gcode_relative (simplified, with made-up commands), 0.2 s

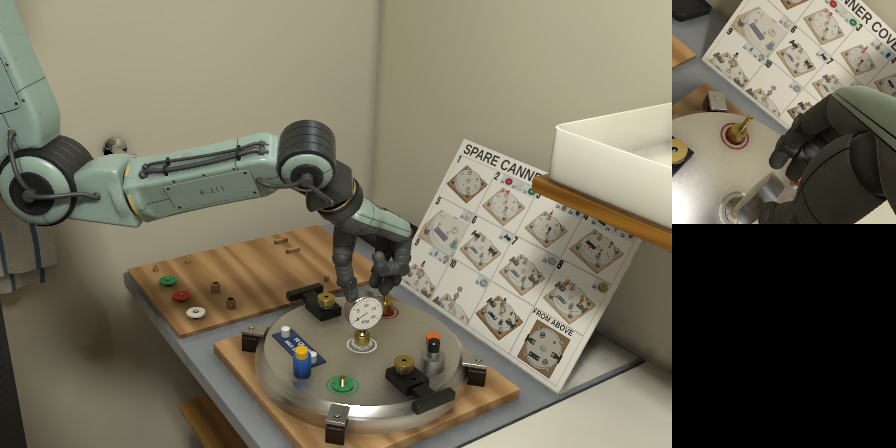R 206 -518 161, 0 0 -100, 71 -70 0, 33, tips 20 30 149, 31 82 150, 8 82 150, -13 49 79. Base. Camera -764 -607 696, 90 13 -41, 15 -99 3

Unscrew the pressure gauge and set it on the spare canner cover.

G91 G1 X-1.1 Y1.1 Z0.3 A0.2 B0.0 C-13.9 S32.8
M100 (ring) 0.0 -1.0 0.4
